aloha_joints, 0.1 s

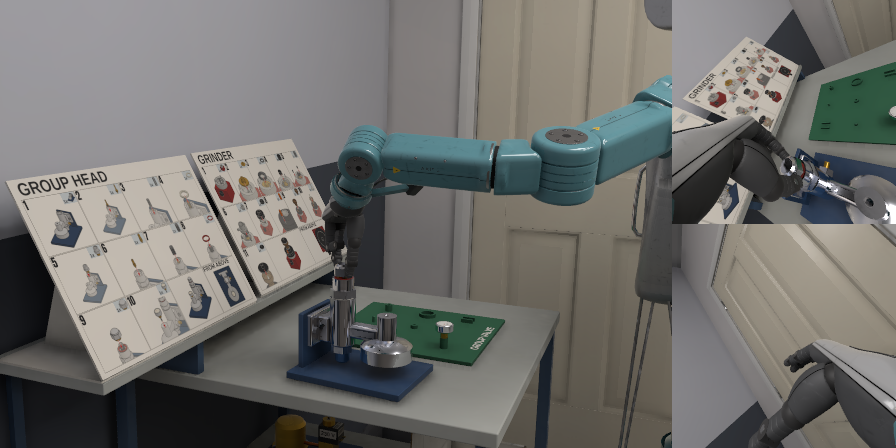R joints -45 14 57 144 60 -8 65, 311 -463 362, 94 33 -2, 32 -89 32, 96, tips 15 -12 123, 21 106 124, 4 106 125. L joints 30 74 -14 63 102 -70 -54, 453 598 184, 1 -1 -100, -89 46 -1, 14, tips 16 -27 124, 16 -67 125, 6 -44 63. Torso joints 340. Base. Camera -304 1555 485, 62 -76 -19, -78 -63 1
[0.527, 1.299, -0.245, 1.100, 1.780, -1.215, -0.944, 0.15, 0.016, -0.027, 0.124, 0.016, -0.067, 0.125, 0.006, -0.044, 0.063, -0.784, 0.250, 0.989, 2.506, 1.044, -0.142, 1.139, 1.00, 0.015, -0.012, 0.123, 0.021, 0.106, 0.124, 0.004, 0.106, 0.125, 0.340, 0.000, 0.000, 0.000]

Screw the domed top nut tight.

[0.574, 1.281, -0.260, 1.075, 1.758, -1.261, -0.985, 0.15, 0.016, -0.026, 0.124, 0.016, -0.067, 0.124, 0.006, -0.045, 0.064, -0.784, 0.249, 0.988, 2.505, 1.044, -0.141, 1.139, 1.00, 0.015, -0.012, 0.123, 0.021, 0.106, 0.124, 0.004, 0.106, 0.125, 0.340, 0.000, 0.000, 0.000]
